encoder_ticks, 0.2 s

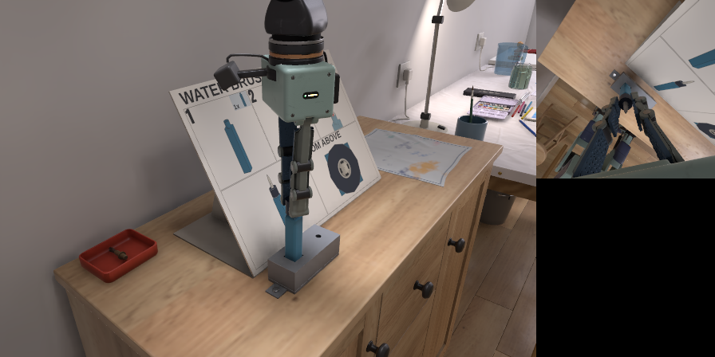R joints -61 25 -48 89 19 74 134, 476 213 141, 1 0 -100, 83 -56 1, 23. Torso joints 196. Base. Camera 186 617 417, 57 -69 -45, -78 -63 -2
1353,2337,1500,3064,2267,2888,3574,23,196,0,0,2048

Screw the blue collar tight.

1354,2336,1501,3064,2266,2888,3572,33,196,0,0,2048
